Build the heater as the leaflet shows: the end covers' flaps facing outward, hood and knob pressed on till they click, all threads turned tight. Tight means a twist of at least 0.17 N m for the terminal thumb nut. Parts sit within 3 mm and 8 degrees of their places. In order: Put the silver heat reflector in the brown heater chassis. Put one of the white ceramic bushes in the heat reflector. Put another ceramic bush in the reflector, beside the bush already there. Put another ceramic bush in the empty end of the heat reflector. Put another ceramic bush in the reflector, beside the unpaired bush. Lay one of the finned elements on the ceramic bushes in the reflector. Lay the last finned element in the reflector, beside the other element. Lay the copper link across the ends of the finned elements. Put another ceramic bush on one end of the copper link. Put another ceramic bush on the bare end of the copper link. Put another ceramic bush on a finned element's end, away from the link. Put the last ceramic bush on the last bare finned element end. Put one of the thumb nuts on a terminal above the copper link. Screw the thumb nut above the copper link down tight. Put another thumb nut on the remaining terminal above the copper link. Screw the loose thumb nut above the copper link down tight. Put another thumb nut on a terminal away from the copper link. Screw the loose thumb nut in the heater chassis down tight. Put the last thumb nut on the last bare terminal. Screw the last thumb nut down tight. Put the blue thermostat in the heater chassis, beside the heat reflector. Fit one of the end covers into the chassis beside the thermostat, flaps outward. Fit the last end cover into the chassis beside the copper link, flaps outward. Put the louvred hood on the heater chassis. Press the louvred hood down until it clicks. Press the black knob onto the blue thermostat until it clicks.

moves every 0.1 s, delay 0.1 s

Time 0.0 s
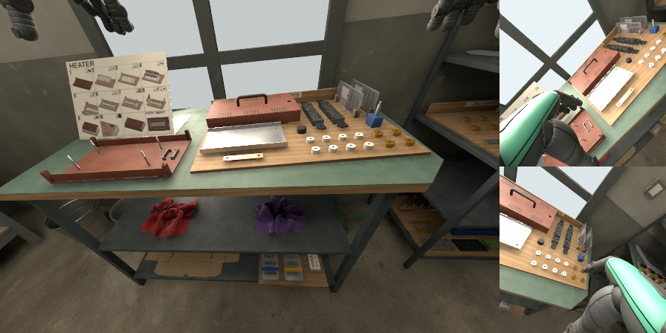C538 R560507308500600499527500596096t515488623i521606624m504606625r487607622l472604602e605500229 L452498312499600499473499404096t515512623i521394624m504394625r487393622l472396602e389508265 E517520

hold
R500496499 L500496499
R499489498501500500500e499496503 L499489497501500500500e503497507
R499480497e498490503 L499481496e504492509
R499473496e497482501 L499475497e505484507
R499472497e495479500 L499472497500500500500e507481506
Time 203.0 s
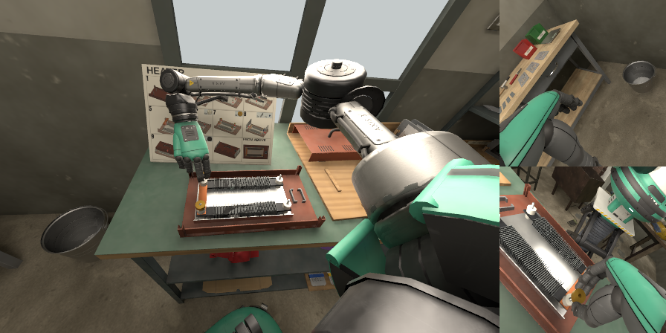C544 R476592329500600500538500407017t515530624i523563625m506561625r490543556l478542551e539531324 L370572226501600499592499460096t515512623i521394624m504394625r487393622l472396602e410529132 E465537

R501504500
R500505500
R500506500
R500506500
R500505500
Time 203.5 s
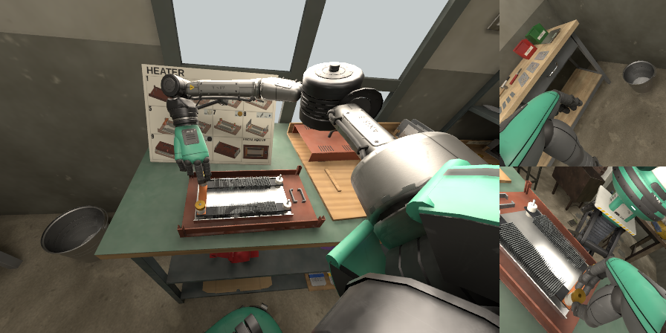C544 R476595329500600500538500408017t515530624i523563625m506561625r490543556l478542551e539532324 L370572226501600499592499460096t515512623i521394624m504394625r487393622l472396602e410529132 E465537

R501505500
R501504500
hold
R501500500
hold
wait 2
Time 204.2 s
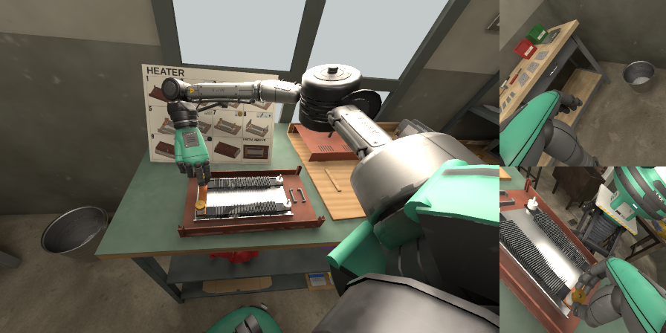C544 R476597329500600500538500407017t515530624i523563625m506561625r490543556l478542551e539532324 L370572226501600499592499460096t515512623i521394624m504394625r487393622l472396602e410529132 E465537

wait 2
R501499501t500508498i500496499m500497499
Rt500501500i500499500m500499500
Rt500499500i500501500m500501500
Rt500498500i500502500m500501500
Rt500498500i500502500m500502500
Rt500498500i500503500m500502500
Rt500495500i500505500m500507500r500499502l500499502
Rt500496500m500507499r500497504l500499503
Rm500505500r500498507l501498506
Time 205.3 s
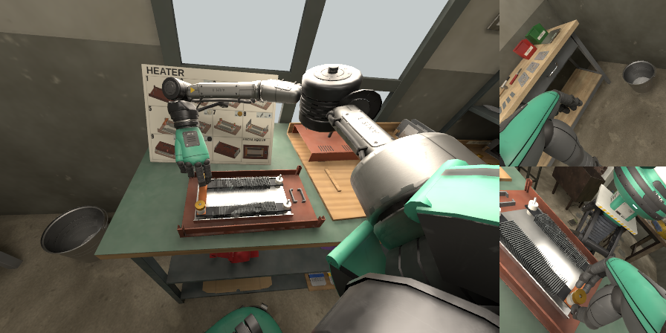C544 R476596329500600500538500407027t515525625i523568626m506567625r490543557l478541552e539532324 L370572226501600499592499460096t515512623i521394624m504394625r487393622l472396602e410529132 E465537

R501499499m500501500l500499504
R509499495r500500504
R517499490l500500502
R517500485r500500502
R511500482r500500502
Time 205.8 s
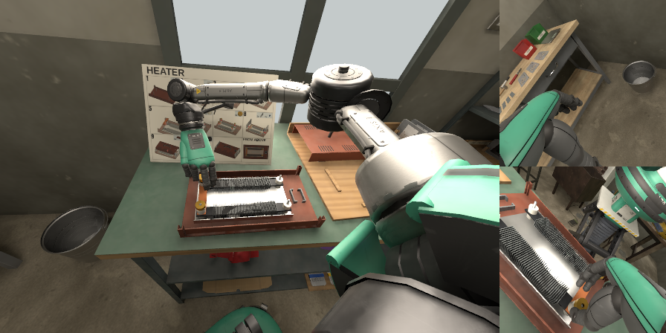C544 R480596327500600500538500407035t515520625i524570626m506570625r490541564l478540557e544532325 L370572226501600499592499460096t515512623i521394624m504394625r487393622l472396602e410529132 E465537

R501500480499500499500t500506499l500500501
R491499480t498508499l500500501
R482499488t496508499
R477500499t493504499
R482501510500500500500t496500500
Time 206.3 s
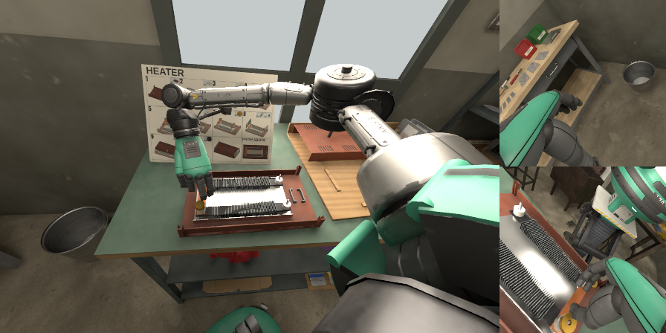C544 R478596319501600500538499407026t517529624i524570626m506570625r490541566l478540559e545532325 L370572226501600499592499460096t515512623i521394624m504394625r487393622l472396602e410529133 E465537

R491501517t497497500l501499501
R502500519t500496501
R510499516t502496501
R516499509t504495501
R520500501t506498501
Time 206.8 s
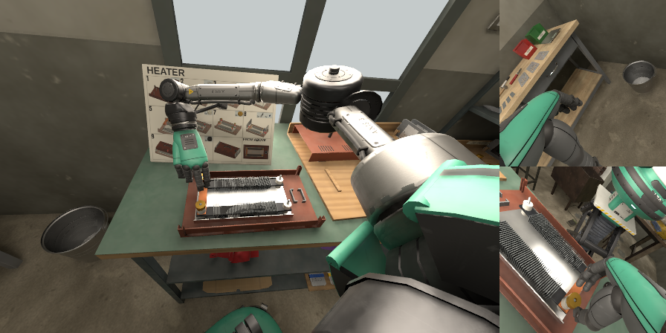C544 R476596327500600500538500407032t510523624i524570626m506570625r490541566l479539560e540533325 L371572226501600499592499460096t515512623i521394624m504394625r487393622l472396602e410529132 E465537

R518501491t507501500
R512500483t506505500
R501499479t504507499
R491499481t500509499
R483500489
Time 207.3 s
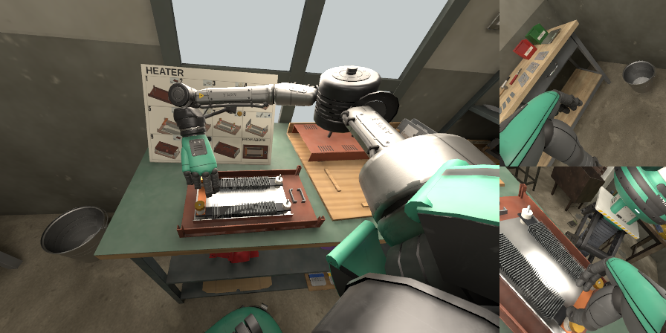C544 R481596321501600500537500407032t521522625i524570626m506570625r490541566l479539560e547532325 L370572226501600499592499460096t515512623i521394624m504394625r487393622l472396602e410529132 E465537

R479500499t494503499
R483500510t495499500
R490500518t494496500e487498498
R501501519t497495501
R510501517t499493501
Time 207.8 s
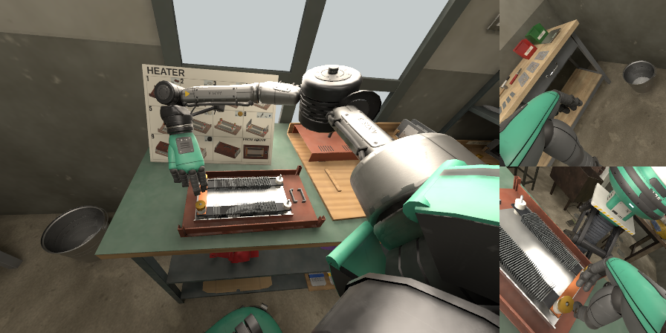C544 R474596324501600500538499407025t513530623i524570626m506570625r490541566l479539560e539533325 L370572226501600499592499460096t515512623i521394624m504394625r487393622l472396602e410529132 E465537

R517501510t502492502
R521500502t505495501
R518500491t507499501
R512500483t507504500
R502499479t505507500
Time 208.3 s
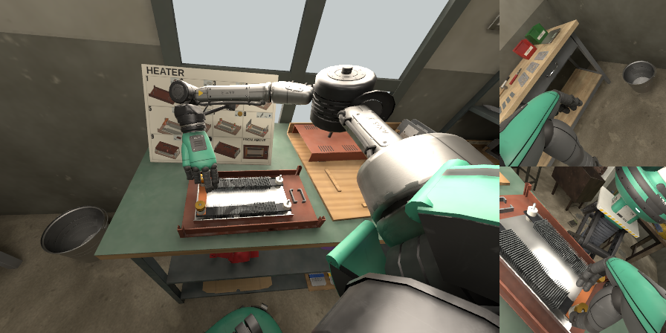C544 R481597325500600500537500407040t514515625i524570626m506570625r490541566l479539560e545532325 L370572226501600498592499460096t515512623i521394624m504394625r487393622l472396602e410529132 E465537

R492499480t501510499
R483499488t498510499
R478500498t493507499
R481500509t491501500
R489501516t492496500
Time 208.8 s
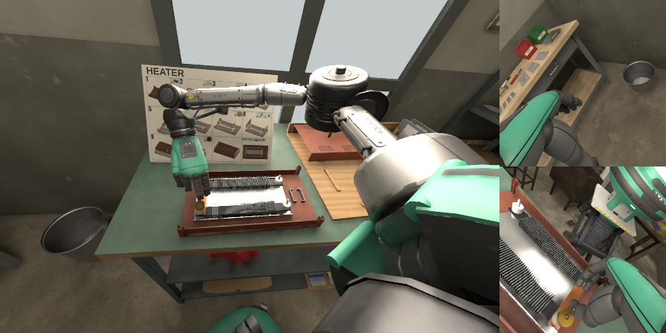C544 R476597320501600500537500407023t520532623i524570626m506570625r490541566l479539560e542533325 L370572226501600499592499460096t515512623i521394624m504394625r487393622l472396602e410529133 E465537

R500501519t494492501
R510501518t498490501
R517500511t501490502
R520500501t505493502
R518500491t507498501
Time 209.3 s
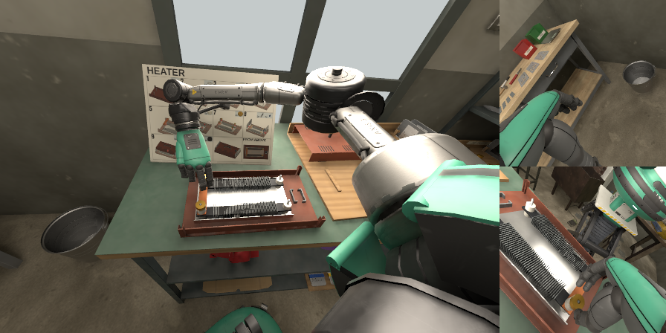C544 R478597327500600500538500407035t508520624i524570626m506570625r490541566l479539560e541533325 L371572226501600499592499460096t515512623i521394624m504394625r487393622l472396602e411529132 E465537

R513500483t507503500
R502500479t506508500e506496500
R492500480t502511499
R483499488t498511499
R478499497t493510499
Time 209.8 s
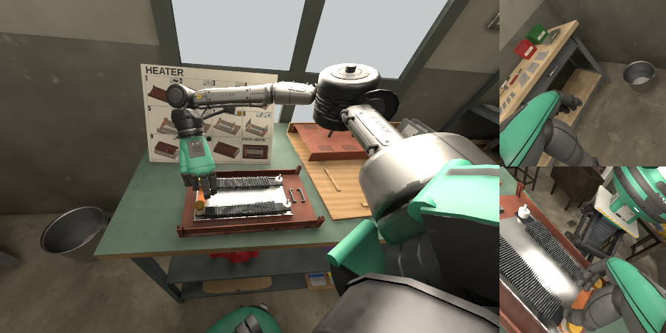C544 R480597320501600500537500407035t526520625i524570626m506570625r490541566l479539560e546532325 L370572226501600498592499460096t515512623i521394624m504394625r487393622l472396602e410529132 E465537

R480499508t491503500
R488500516t489497500
R499501520t491491501
R507501520t494488502
R508501513t498487502
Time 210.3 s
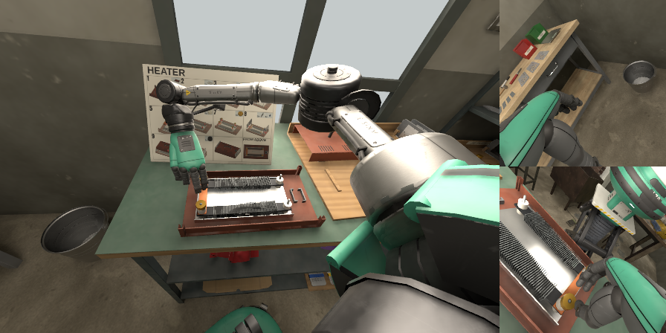C544 R475596325500600500537499407023t510532622i524570626m506570625r490541566l479539560e539533325 L371572226501600499592499460096t515512623i521394624m504394625r487393622l472396602e411529132 E465537

Rt503490502
R502500500t504495501
Rt504501501
R501499500500499500500t504503500
R509500500500492500500
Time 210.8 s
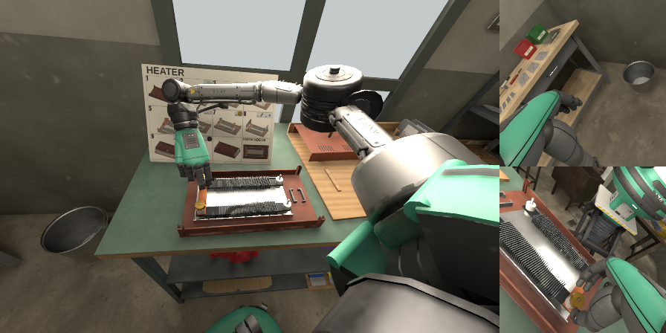C544 R476597327501600500538500407034t512520625i524570626m506570625r490541566l479539560e540533325 L370572226501600499592499460096t515512623i521394624m504394625r487393622l472396602e410529132 E465537

R517501498500485500500
R519500494500482500500
R516499489500481500500t500504500
R509499485500481500500t500506499
R501500483500481500500t498507499
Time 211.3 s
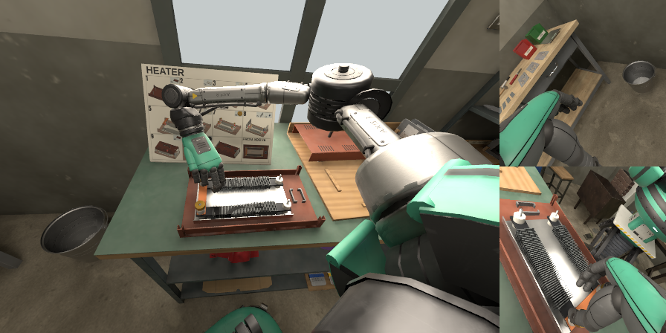C544 R484597325500600500562500421034t517520625i524570626m506570625r490541566l479539560e543532325 L370572226501600498592499460096t515512623i521394624m504394625r487393622l472396602e410529132 E465537

R491500487500480500500e482491498
R485500494500480499500t495502500e474486496
R484499503500481499500t497499500e472484494
R486500511500482500500t498496501e475488494
R491500517500488500500t500495501e484492495
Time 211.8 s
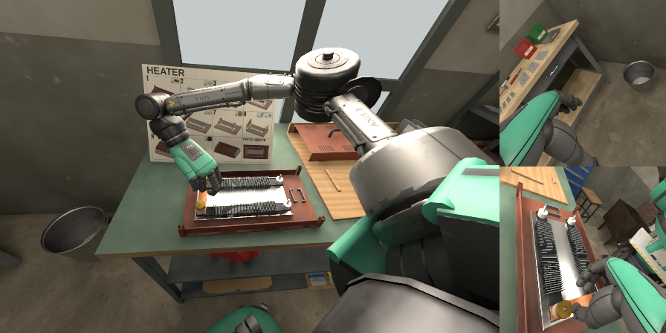C544 R479597322501600500585499447026t513528624i524570626m506570625r490541566l479539560e535527324 L370572226501600499592499460096t515512623i521394624m504394625r487393622l472396602e410529132 E465537

R498501519t502495501
R507500517
R515500513t505498500
R519500503t504501500
R519500494t504504499
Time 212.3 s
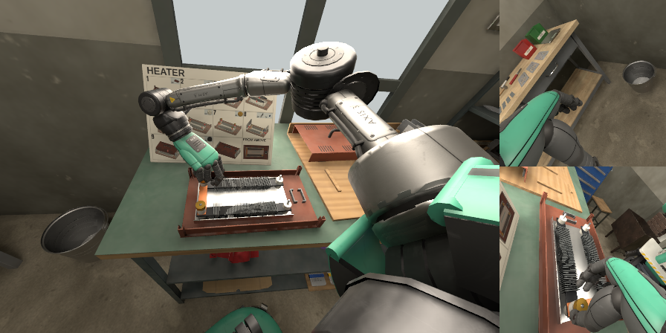C544 R481597330501600500588499453036t514518625i524570626m506570625r490541566l479539560e533525323 L370572226501600499592499460096t515512623i521394624m504394625r487393622l472396602e410529132 E465537

R513499485t501506499
R505499480t499507499
R493499481t496507499
R483499485t493503500
R479500495t493499500
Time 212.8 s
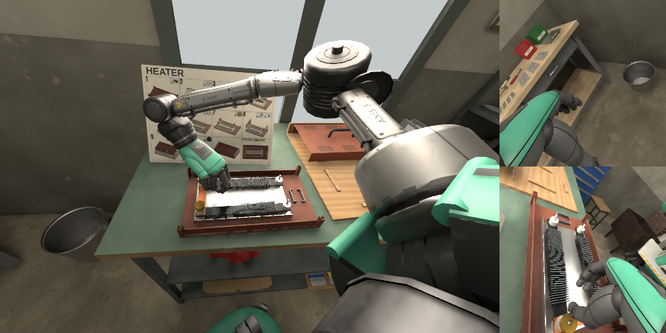C544 R484597324501600500588500453028t521527624i524570626m506570625r490541566l479539560e538525323 L370572226501600499592499460096t515512623i521394624m504394625r487393622l472396602e410529132 E465537

R480501506t494495501
R487500516t497495501
R495500519t499494501
R499500513t501496501
R501500505t503498500
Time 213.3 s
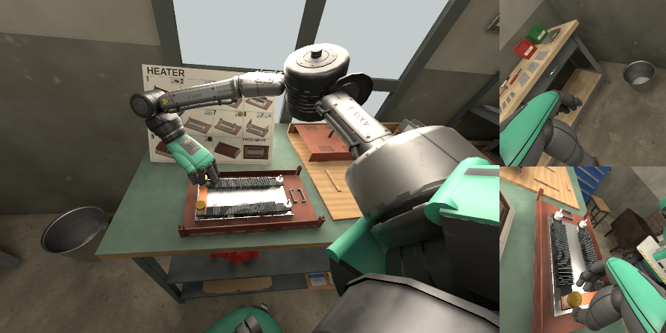C544 R477597328501600500588499453031t511524624i524570626m506570625r490541566l479539560e530526322 L370572226501600499592499460096t515512623i521394624m504394625r487393622l472396602e410529132 E465537

Rt503499500
Rt502501500
R499499500t502501500
R498499501
R496499502t501504500i500497500m500497500
Rt500509500i500491500m500492500
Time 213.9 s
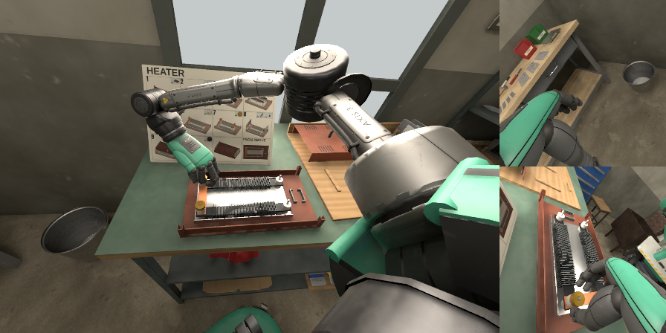C544 R477597328501600500588499453032t515523625i524570626m506570625r490541566l479539560e530526322 L370572226501600499592499460096t515512623i521394624m504394625r487393622l472396602e410529132 E465537

R499501500t500505500i500495500m500497500
R500502500t501510498i500495499m500495499r500500499l500500499
Rt502521493i499491497m500491496r500500497l500500498
Rt502524491i498489496m499489495l501500497
Rt502524491i498488496r500500497
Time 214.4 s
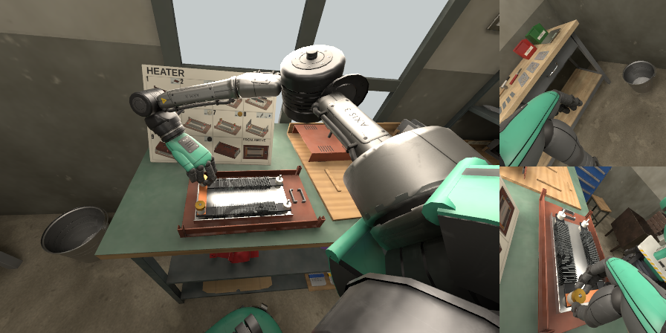C544 R476598329501600500588499453018t515530624i524563625m506563625r490541565l479539559e529527322 L370572226501600499592499460096t515512623i521394624m504394625r487393622l472396602e410529132 E465537

Rt502526489i498487495m499489495r500500497l501501497
Rt503529488i498486495m500487495
R501500499500501500500t503530486i498485494m500487494r500500497l500500498
R501500499500508500500r500500497l500500498
R501500500500516500500l500500498
R501500500500520500500r500501497l500501498
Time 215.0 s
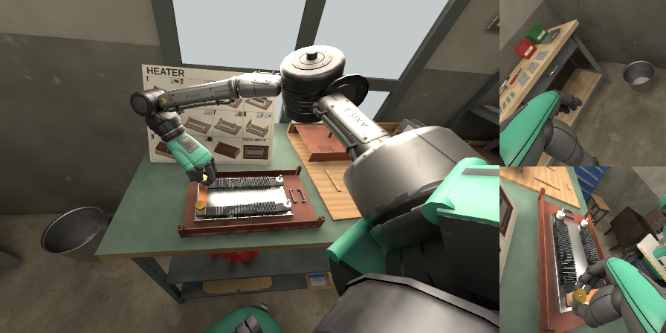C544 R476598329501600500586499449015t516532623i524562625m506563624r491540560l479539554e529527322 L370572226501600499592499460096t515512623i521394624m504394625r487393622l472396602e410529132 E465537

R501500499500520500500
R501499499500520501500
R501499499500520501500t504530487m500486494r499501499l500501499
R501500499500520500500e509499502
R501499499500520500500
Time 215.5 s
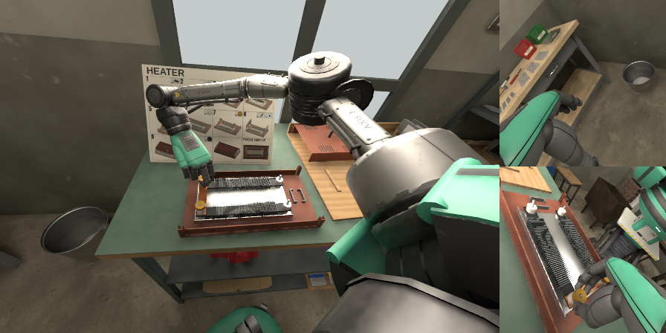C544 R476598329500600500563500422015t514532623i524561624m506563624r490541557l479541552e533529323 L370572226501600499592499460096t515512623i521394624m504394625r487393622l472396602e410529132 E465537

R500499499500520500500
R500500499500521500500
R500500499500520500500
R501499499500520501500t505527489i497488496m499487494r500501499l500501499
R500499499500520501500t506530486i497487495m499486493
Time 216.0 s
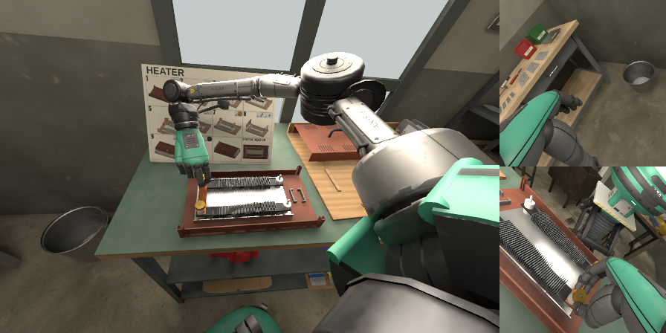C544 R476598329501600500531500405015t514532623i524561624m507563624r490542556l478541551e539529324 L370572226501600499592499460096t515512623i521394624m504394625r487393622l472396602e410529132 E465537

R500500499500520500500
R500499499500520500500t505531487
R500499499500520500500t505528489i498488496m499488495
R500499499500520501500t505531487i498487495m499486494
R500499498500520501500
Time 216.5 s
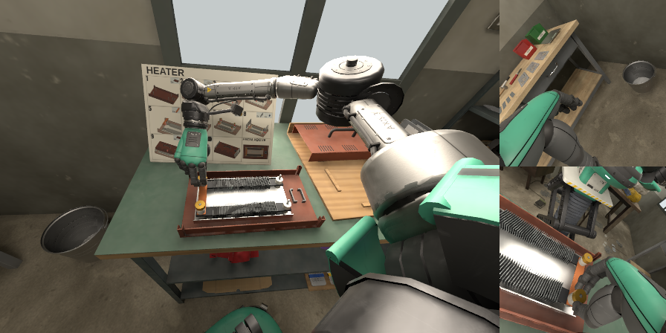C544 R476598329501600500495500400015t515532623i524561624m506563624r490543556l478542551e547529325 L370572226501600499592499460096t515512623i521394624m504394625r487393622l472396602e410529132 E465537

R500500498500520500500
R500500499499520500500e517495498
R500499499500520501500
R500499498500520500500
R500500498500520500500
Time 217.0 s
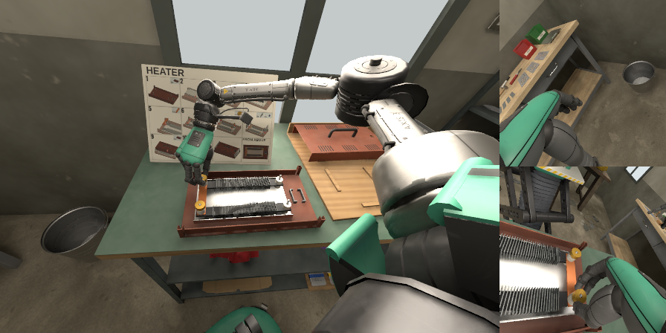C544 R476598329501600500463500407015t514532623i524561624m506562624r490543556l478542551e557528324 L370572226501600499592499460096t515512623i521394624m504394625r487393622l472396602e410529132 E465537

R499499499500520500500
R499499499500520501500t509531486
R499499498500520501500
R499499498500520500500
R499499499500520500500
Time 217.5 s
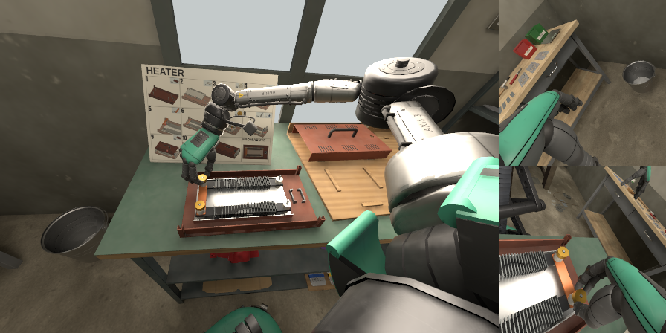C544 R476598329500600500430500429015t513532623i524560624m506562624r490543556l478542551e566527322 L370572226501600499592499460096t515512623i521394624m504394625r487393622l472396602e410529132 E465537

R499499499500520500500
R499499498501520500500
R499499499501520500500
R498499499500519501500t511531486i497487495
R498499499500514501500
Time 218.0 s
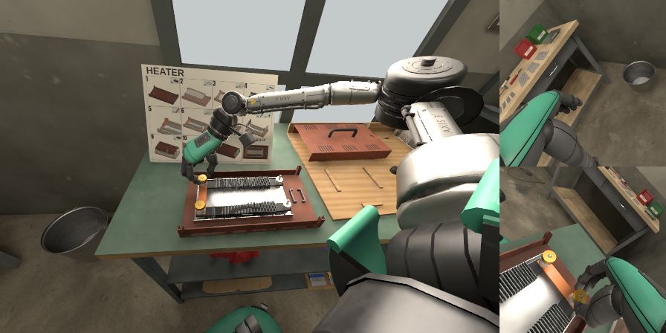C544 R476598329501600500409501458014t512532623i524560624m506562624r490543556l478542551e573525320 L370572226501600499592499460096t515512623i521394624m504394625r487393622l472396602e410529132 E465537

R499499499500510500500
R498499499500508500500
R498499499501507500500
R498499499501506500500
R498499499500507500500
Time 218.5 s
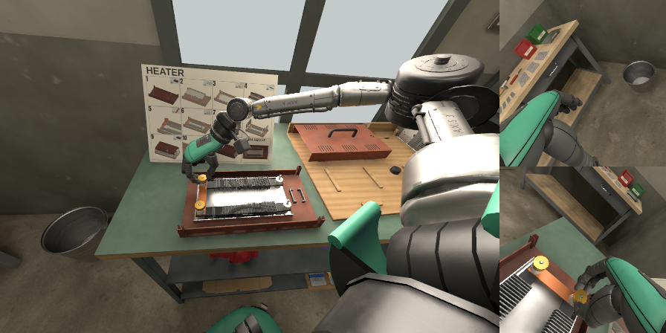C544 R476598328500600500403500476014t512532623i524560624m506562624r490543556l478542551e576524318 L370572226501600499592499460096t515512623i521394624m504394625r487393622l472396602e410529132 E465537

R498499499500507500500t512532485m499486493
R499499500500507500500
R499499500501507500500
R498499500501507500500e503499499
R498499500501507500500
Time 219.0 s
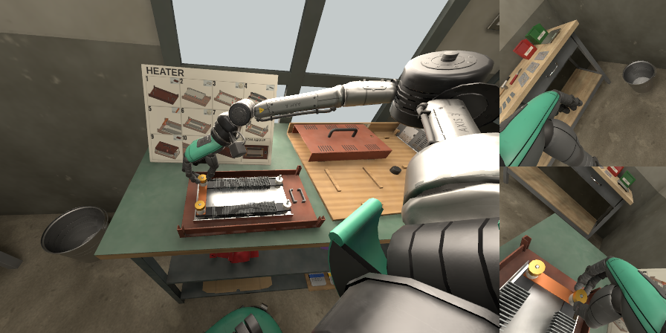C544 R476598328501600499401500488014t513532623i524560624m505562624r490543556l478542551e577522317 L370572226501600499592499460096t515512623i521394624m504394625r487393622l472396602e410529132 E465537

R498499500500506500500e503502500
R498499500500504500500
Rt513532485
hold
hold
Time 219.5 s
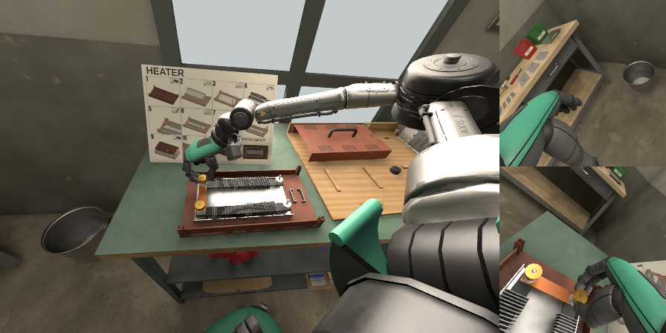C544 R476598328500600499400500496014t513532623i524560624m505562624r490543556l478542551e578523317 L370572226501600499592499460096t515512623i521394624m504394625r487393622l472396602e410529132 E465537

R498498500t506517494i498494498m500493497
Rt499500500i500499500m500500501
R499497500t498499500i500501500m500501500
R499497500t499499500i500502500m500502500
Rt500500499i500503500m500502499
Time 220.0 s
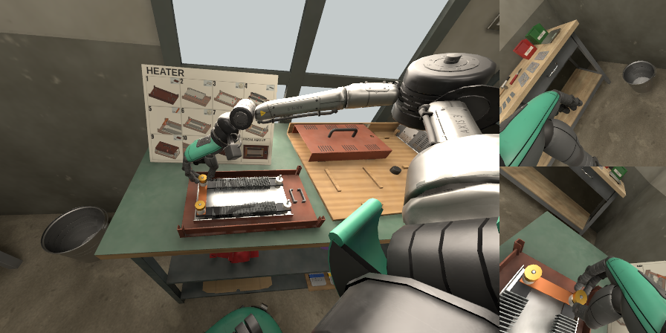C544 R476598328500600499400500496017t513529624i524560624m505563624r490543556l478542551e578523317 L370572226501600499592499460096t515512623i521394624m504394625r487393622l472396602e410529132 E465537

Rt501499499i500503500m500503500
Rt501495500i500506501m500505501r500499504l500498503
Rt502495500i500506501m501504501l500499503
R500500500500497500500t502496501m501503501r500498507l501498506
R501500501501483499500t501499501r500499504l501499503e497515503
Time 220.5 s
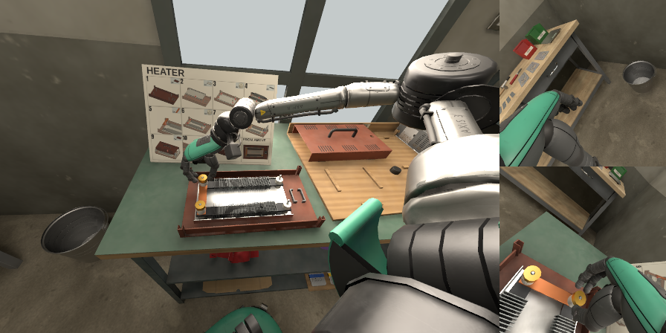C544 R476597328500600500400500496028t514524624i524567625m505568625r490542558l478541553e578523317 L370572226501600499592499460096t515512623i521394624m504394625r487393622l472396602e410529132 E465537

R502500502501468499500i499501500m501501500e492527507
R502501503500458500500t500501500i499501500r500500502l501499503
R501500502499451501500r500500502
R500500500499447500500r500500502
R499499499500446500500r500500502l500500502
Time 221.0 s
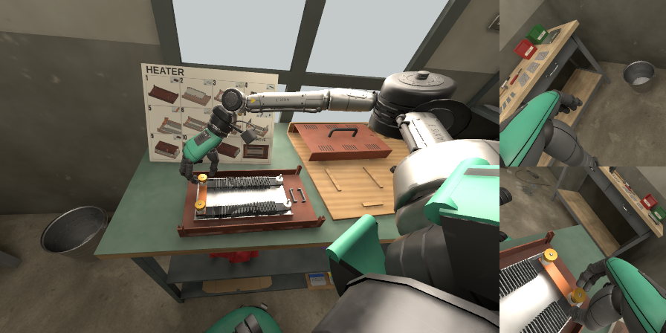C544 R476597329501600501418501442031t515523624i523569625m506569625r490541564l479539558e572531321 L370571226501600499592499460096t515512623i521394624m504394625r487393622l472396602e410529132 E465537

R499500500500455500500t500505500i500496500m500496500
R499501500500476500500t500511500i500490500m500490500
R500501500500493499500t500504500i500499500m500499500
R501501500500499499500t501514496i499494498m499494498r500500498l500500498
Rt503525490i498489496m499490495r500500497
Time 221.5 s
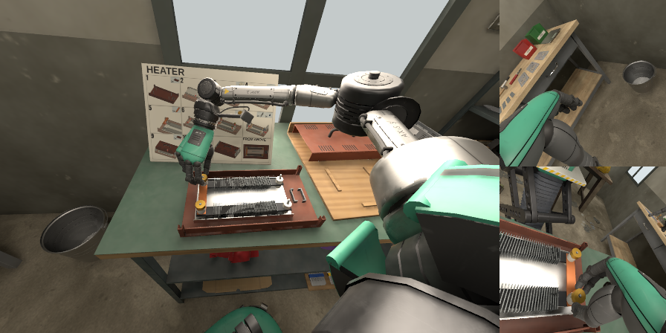C544 R476597329500600500466500406020t515529625i524564626m507564625r490541566l479539560e557533324 L371572226501600499592499460096t515512623i521394624m504394625r487393622l472396602e411529132 E465537

Rt504533485i498484494m499484493l501500497
Rt504530487r500500497l501501497
Rt503527489i498486495m500486494r500500497
Rt502526490i498487496l501500498
R500500500500504500500t501520492i499490497m500490496r500500497l500500498
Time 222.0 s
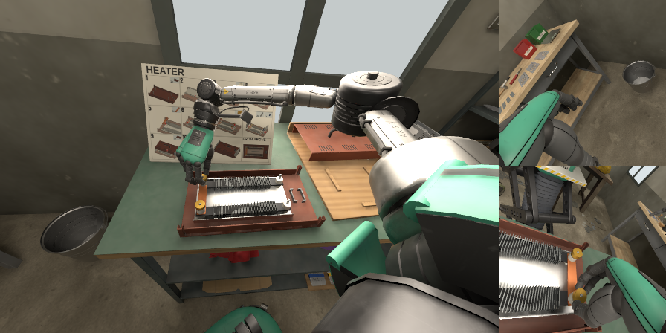C544 R476597329500600500466500406015t516533623i523563624m506563624r490541561l479540556e557533324 L371572226501600499592499460096t515512623i521394624m504394625r487393622l472396602e410529132 E465537

R501500500500511500500t501521492l500500498
R501500499500517500500r500501497l500500498
R500500499500519500500l500501498
R500500500500519500500
R500500500501519500500t505523491m499487495r500501498
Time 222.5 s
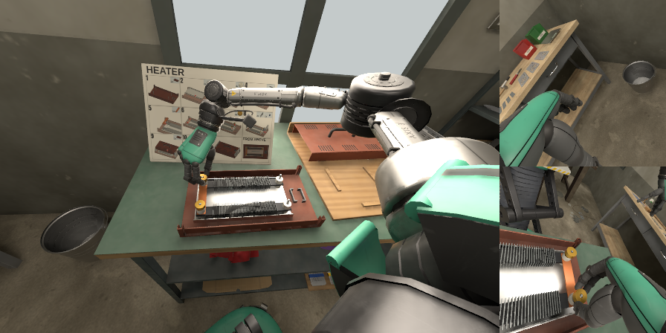C544 R476597329501600500447500415016t512532623i524562624m507564624r490541558l479540553e562533324 L370572226501600499592499460096t515512623i521394624m504394625r487393622l472396602e410529132 E465537

R500500500501520500500t507526490i498490497m499485494l500501499
R499500500500520501500t509528488i497488496m499484493r499501499
R499500500500520501500t510530487i497487495m499484493r499501499l500501499
R499499501500520500500t512530487
R499499501500517500500
